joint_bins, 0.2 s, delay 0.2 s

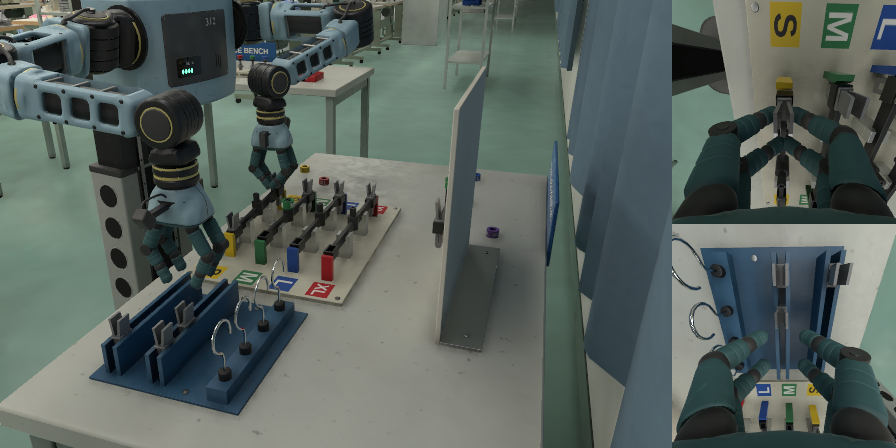R joints 77 78 -84 92 -93 84 4, 458 -452 122, 0 1 -100, -99 -17 0, 32, tips 19 -24 131, 19 24 131, -19 24 131, -19 -24 131. L joints 93 18 -109 122 -98 74 116, 294 5 85, 0 0 -100, 98 19 0, 7, tips 18 12 129, 19 -12 130, -19 -5 127, -19 5 127. Torso joints 729. Base. Camera 1000 -1007 523, -44 80 -40, 88 48 0

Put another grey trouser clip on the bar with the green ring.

127 128 128 128 128 127 128 71 128 128 128 128 128 128 128 128 128 128 128 128 128 128 128 128 128 128 128 0 128 128 128 128 128 128 128 128 128 128 128 128 128 128 128 128
